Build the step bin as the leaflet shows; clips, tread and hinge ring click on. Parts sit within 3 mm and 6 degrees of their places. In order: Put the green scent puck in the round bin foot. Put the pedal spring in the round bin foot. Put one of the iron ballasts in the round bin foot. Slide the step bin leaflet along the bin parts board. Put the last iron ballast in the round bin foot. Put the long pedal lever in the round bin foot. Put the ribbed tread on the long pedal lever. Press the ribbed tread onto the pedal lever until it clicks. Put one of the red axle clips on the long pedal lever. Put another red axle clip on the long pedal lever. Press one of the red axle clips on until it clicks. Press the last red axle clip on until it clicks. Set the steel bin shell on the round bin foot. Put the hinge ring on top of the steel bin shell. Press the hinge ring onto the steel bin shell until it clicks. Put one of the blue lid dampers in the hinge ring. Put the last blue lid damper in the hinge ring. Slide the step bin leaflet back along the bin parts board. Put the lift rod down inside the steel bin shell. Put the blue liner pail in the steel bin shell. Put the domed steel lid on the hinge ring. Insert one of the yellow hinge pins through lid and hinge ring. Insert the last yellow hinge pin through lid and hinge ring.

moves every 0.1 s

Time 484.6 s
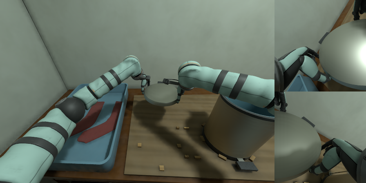C535 R550584353494600504549499587041t511503604i513576605m505537562e589539272 L509584375507600497453500412041t512497604i513423605m505463562e438561312

R509482466499501501500e523487484 L521481462t508496500i505509501
R509481466t513508500e521486483 L521482461499503499500
R509481466e520487482 L521482461
R509481466500501501500 L520481462t508495501i505509501
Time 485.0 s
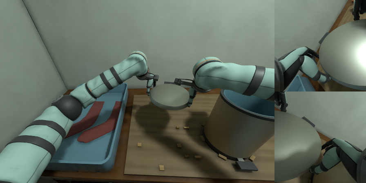C535 R556577338493600504549500587041t511503605i513577605m505537562e601532263 L515577361507600496452500412041t512497604i513423605m505463562e437558312

R509480467i503496501 L520480462499503499500
R509479468 L520479462t508494501i505509501
R509478468499501500500 L519478462499503500500
R508476469t513507500i504495501 L519477463
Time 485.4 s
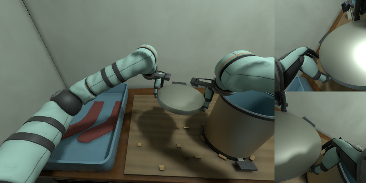C535 R562569324493600504551500586041t511503604i512577605m505537562e609526252 L522569347507600497451500413041t512497604i513423605m505463562e439552313

R508475469 L518475464499503499500t507494500i505510501
R508474470500501501500t513507500 L517474465
R507474472 L517474466i506510500
R505477476t513506500 L515477471
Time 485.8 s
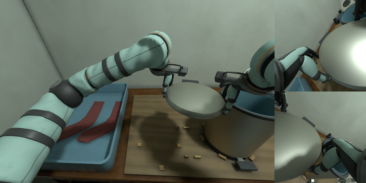C535 R567559311493600504552500586041t511503604i512577605m505537562e615520240 L527558334507600496450500413041t511497604i512424605m505463562e443543312

R502481482499501500500i504494500 L512482476499503499500i506510500
R499489491 L508489484t507493500
R496495498
Lt507493500
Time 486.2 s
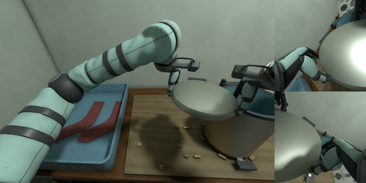C535 R569554306493600504552500585041t511502604i512575605m505537562e616518235 L530554330507600496449500414040t511497604i513424605m505463562e445539312

Rt512507500 L503498494t507493500
hold
Lt507492500i506511501
B500499500
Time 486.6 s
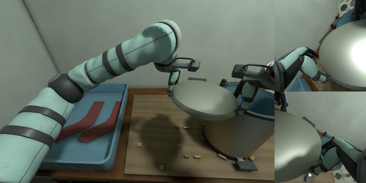C535 R569554306493600503553501585041t511502604i512575605m505537562e616518235 L530554329507600496449500414040t511496604i513424605m505463562e445539312

Ri505495501 B500497501
Lt506492500 B500496502
B500495502
Ri505495501 Lt506492500 B499493502
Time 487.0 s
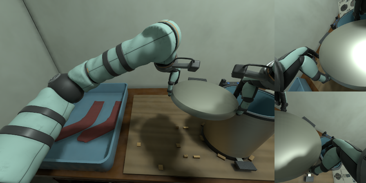C535 R569554306493600503553501585041t511502604i512576605m505537562e617518235 L530554329508600496449500414040t511496604i513423605m505463562e445539312

Rt512508500 Li506512501 B499492503
Lt507492500 B500491504
Ri505495501 Li506513501 B500491504
Lt507491500 B499490504
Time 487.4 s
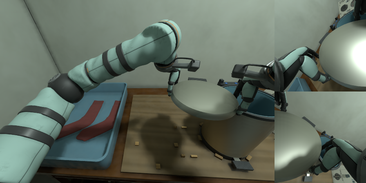C535 R569554306493600503553501585041t511503604i513576605m505537562e616518235 L530554329507600496449500414040t511496604i513423605m505463562e445539312

Rt511508500 B499490504
B500490504
B500491503
B499491503
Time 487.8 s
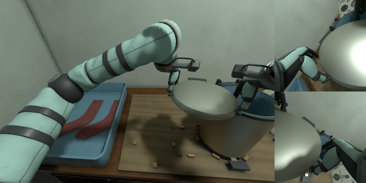C535 R569554306493600503553501585041t511503604i513576605m505537562e616518235 L530554329507600496449500414039t511496604i513424605m505463562e445539312

Rt511508500i505494501 Li505514501 B499492503
B500493503
Rt511509500 Lt506491501 B500494502
Li506514501 B500495502
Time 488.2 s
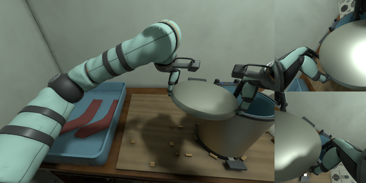C535 R569554306493600503553501585041t510503604i513576605m505537562e616518235 L530554329507600496449500414039t511496604i512424606m505463562e445539312

hold
Li506513500 B500499501
hold
Rt511510500 Lt507492500 B500498501
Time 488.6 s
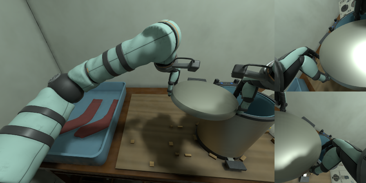C535 R569554306493600503553501585041t510503604i513576605m505537562e616518235 L530554329507600496450500414038t510495604i513426606m505463562e445539312

Ri505493501 B500496501
Li506511500 B500495502
Lt506493500 B499494502
B499493503
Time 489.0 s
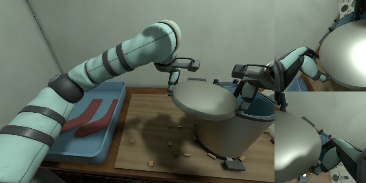C535 R569554306493600503553501585041t510503604i513576605m505537562e616518235 L530554329507600496449500414038t511495604i513426605m505463562e445539311

B500492503
Rt511511501 Li506510500 B500491503
B499490504
Lt506494500 B499490504
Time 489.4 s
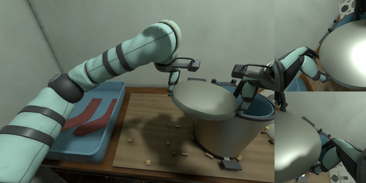C535 R569554306494600503553501585040t510504604i513576605m505537562e616518235 L530554329507600496449500414038t511495604i513425605m505463562e445539311

Li506510501 B500490504
Ri505492501 B500490504
Rt511510500i505492500 B500491504
Rt511509500 Lt506494501 B499491503
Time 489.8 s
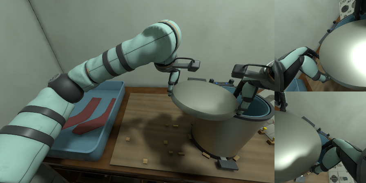C535 R569554306493600503553501585040t510504605i513577605m505537562e616518235 L530554329507600496450500414038t511495604i513425605m505463562e445539312

Ri505491500 B499492503
Li506510501 B500493503
Rt510509500 Lt506494501 B500494502
Lt506495500 B500496501
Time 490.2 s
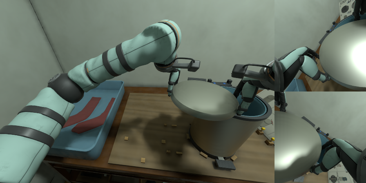C535 R569554306493600503553501585040t510504604i513576605m505537562e616518235 L530554329507600496449500414038t511495605i513425606m505463562e445539312

Rt510509500 B500498501
Ri504492501 Li506509500
Rt510509500 B500499500
B500498501
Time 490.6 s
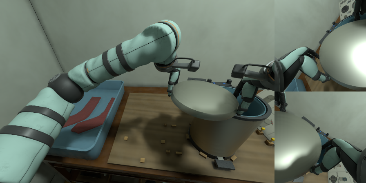C535 R569554306493600503553501585041t510503604i513576605m505537562e616518235 L530554329507600496450500414039t511496604i513425605m505463562e445539312

Li507508501 B500496502
B499495502
B499494502
Lt506496501 B500493503
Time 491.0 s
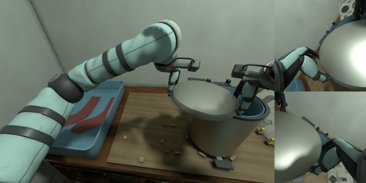C535 R569554306493600503553501585041t510503604i512576605m505537562e616518235 L530554329507600496450500414039t511495604i513425605m505463562e445539312

B500491503
Lt506496500 B499490503
Ri505492501 Lt506496500 B499490504
Rt510510500 B500490504
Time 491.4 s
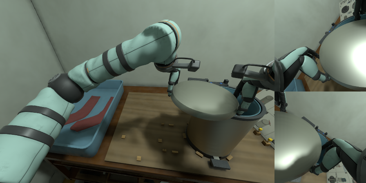C535 R569554306493600503553501585041t510503604i512576605m505537562e616518235 L530554329507600496450500414039t511496604i513425606m505463562e445539312

B500490504
Li506508500 B500491504
Ri505491501 B499491504
B499492503
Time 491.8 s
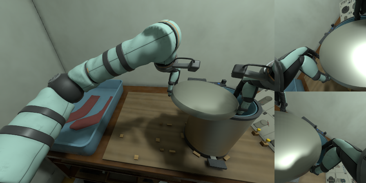C535 R569554306493600503553501585040t509504604i512576605m505537562e616518235 L530554329507600496450500414039t511496604i513425605m505463562e445539311

Rt510510500 B500493503
Lt506497500 B500493502
Rt510511500 Li506507501 B500495502
B500497501
